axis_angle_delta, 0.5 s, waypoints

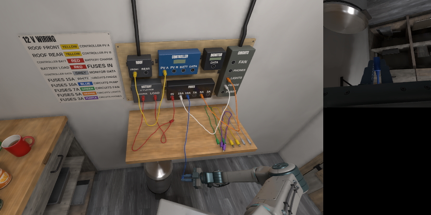R 409 130 594, -5 88 -48, -100 -6 -1, 13. Base. Head 15 43. Camera 4 171 1577, 71 18 -68, 25 -97 0

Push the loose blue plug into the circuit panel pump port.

position: -2.0 -0.8 0.7; rotation: -0.44 0.90 0.08 0.5; gripper: 0.0
base: 0.0 0.0 0.0
